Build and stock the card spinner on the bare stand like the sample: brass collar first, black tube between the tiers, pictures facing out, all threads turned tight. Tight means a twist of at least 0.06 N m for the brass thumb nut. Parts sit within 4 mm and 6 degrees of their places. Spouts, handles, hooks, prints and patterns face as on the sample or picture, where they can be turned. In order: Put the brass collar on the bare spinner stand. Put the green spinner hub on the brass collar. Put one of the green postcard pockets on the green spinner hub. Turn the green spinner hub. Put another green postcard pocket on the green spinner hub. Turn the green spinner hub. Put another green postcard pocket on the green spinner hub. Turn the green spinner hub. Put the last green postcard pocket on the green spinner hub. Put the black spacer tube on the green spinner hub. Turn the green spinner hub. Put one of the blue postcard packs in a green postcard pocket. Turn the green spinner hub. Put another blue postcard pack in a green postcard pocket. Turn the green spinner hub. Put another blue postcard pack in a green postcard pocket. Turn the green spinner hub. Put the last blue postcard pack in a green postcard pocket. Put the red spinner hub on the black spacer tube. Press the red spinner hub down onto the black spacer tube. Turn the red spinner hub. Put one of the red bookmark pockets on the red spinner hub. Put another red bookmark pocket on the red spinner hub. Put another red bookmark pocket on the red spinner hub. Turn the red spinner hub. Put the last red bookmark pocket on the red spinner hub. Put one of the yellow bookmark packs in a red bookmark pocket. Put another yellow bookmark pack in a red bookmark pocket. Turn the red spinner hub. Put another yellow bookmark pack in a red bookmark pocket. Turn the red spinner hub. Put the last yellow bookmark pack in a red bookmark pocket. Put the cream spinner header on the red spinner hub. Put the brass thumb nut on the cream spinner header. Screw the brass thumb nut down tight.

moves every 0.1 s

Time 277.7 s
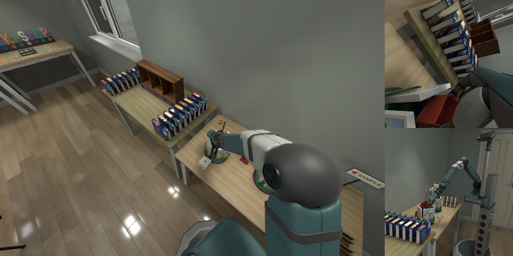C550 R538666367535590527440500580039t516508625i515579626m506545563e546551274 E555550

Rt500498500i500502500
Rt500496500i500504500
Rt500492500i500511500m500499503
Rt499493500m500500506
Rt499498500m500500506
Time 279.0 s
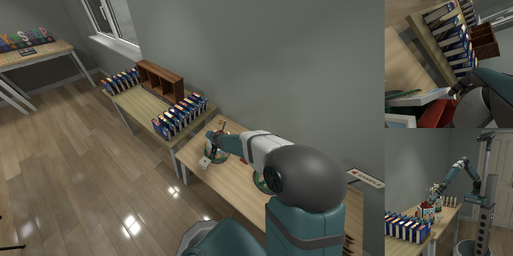C550 R534664365535590528437500578049t515502625i515591626m506543574e545550272 E555550

R483486481510494499500
R491485483514494498500
R500488490516496498500
R507496500515498498500
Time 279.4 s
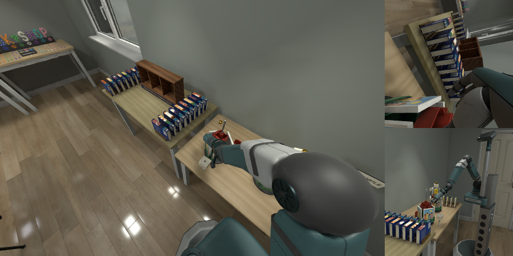C550 R532658360534581548432486572049t515502625i515591626m506543574e545546266 E555550

R510508510510500499500
R511516515506501499500
R509517515502502500500
R504512510501501500500
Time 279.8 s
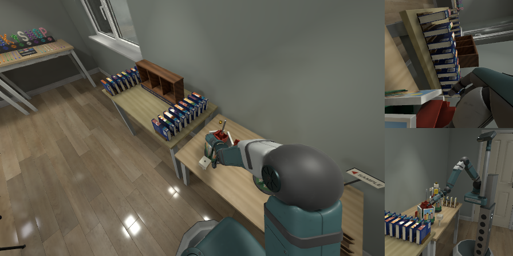C550 R536664366535577553433481572049t515502625i515591626m506543574e545551272 E555550

R496505507500499500500
R490501506500498500500
R487499506500498500500
R486500506500498500500
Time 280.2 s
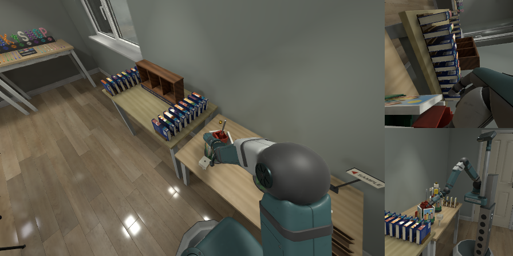C550 R532665368534577554431481570050t515502625i515591626m506543574e544553275 E555550

R486500507500498500500
R487500509500498500500
R489500510500498500500
R490499510
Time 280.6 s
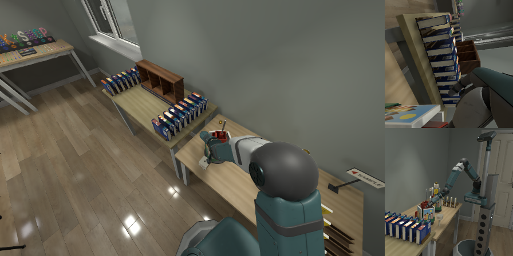C550 R527665372533577555429481568050t515502625i515591626m506543574e542554276 E555550

R492500510500499500500
R492496505500499500500
R492489495500498500500
R492484487
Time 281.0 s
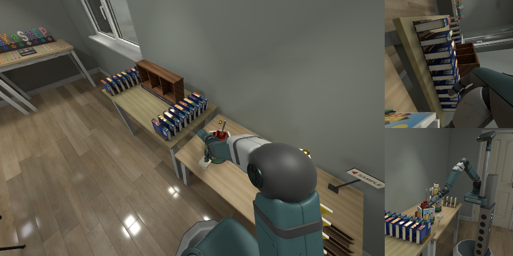C550 R523662373532577555428482567049t515502625i515591626m506543574e541554275 E555550

R493484486500498500500
R495489491
hold
R499499499
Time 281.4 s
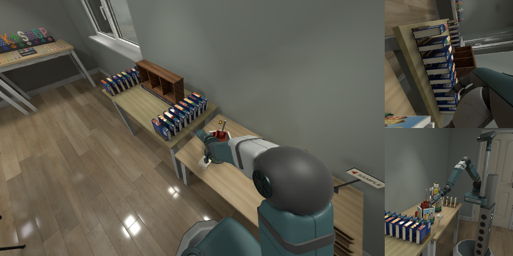C550 R522658369531577556427482566049t515502625i515591626m506543574e541550271 E555550

hold
hold
R505497492498500498500
R510494483495500496500
R516490471491499494500
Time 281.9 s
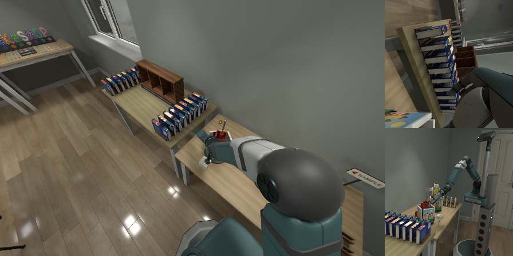C550 R524657366533578553426486566049t515502625i515591626m506543574e542548268 E555550

R521488462487498492500
R524487456485498491500
R526486453484498491500
R526486453484498492500
